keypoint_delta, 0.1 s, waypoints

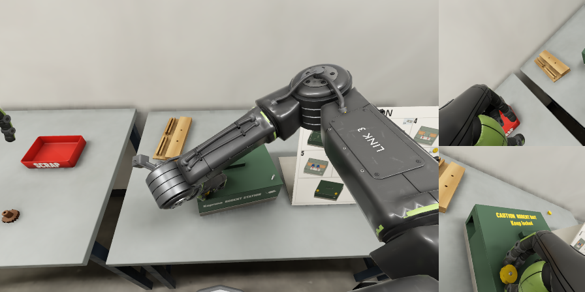R -40 511 286, 0 100 1, 53 -1 85, 19, tips 5 28 124, 25 62 125, 6 62 125, -10 41 61, -21 40 55. L -404 294 260, -1 100 0, -15 0 -99, 11, tips 15 -29 124, 15 -65 126, 6 -44 74, -10 -40 66, -21 -39 59. Base. Camera 627, 0 76 65, 100 0 0

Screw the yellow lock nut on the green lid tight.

R499498501501500492497500508t500496500i500504500m500504500r500500500l500500501 L500500500500500504499500495t500500500i500500500m500500500r500500500l501500499 B500500500
